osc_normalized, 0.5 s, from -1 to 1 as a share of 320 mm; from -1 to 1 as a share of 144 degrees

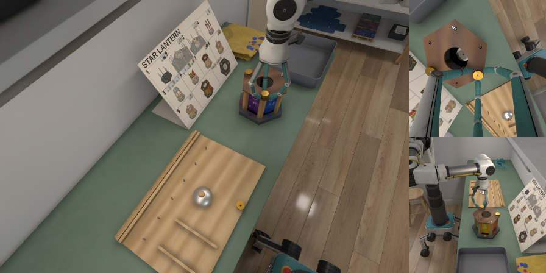R 433 -443 152, 0 1 -100, -44 90 1, 32, tips 0 -22 200, 20 11 200, -19 12 199. Base. Camera 312 67 706, 33 -41 -85, -86 -51 -8

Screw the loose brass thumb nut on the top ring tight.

[-0.001, 0.003, -0.001, 0.000, -0.004, 0.438, 0.64, 0.000, 0.000, 0.000, 0.000, 0.000, 0.000, 0.000, 0.000, 0.000, 0.000, 0.000, 0.000]
